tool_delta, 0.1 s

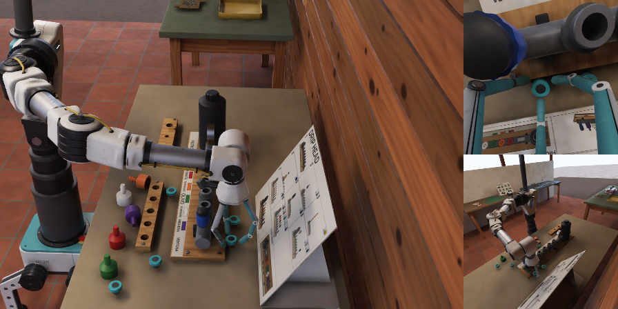R 20 994 1051, 0 100 0, 68 0 73, 43, tips 0 -28 200, 24 14 199, -24 14 199. Base. Camera 1024, 1 56 83, 100 -2 0

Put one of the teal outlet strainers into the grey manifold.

R501500500500500500499t500502500i498499500m501499500 B500500500
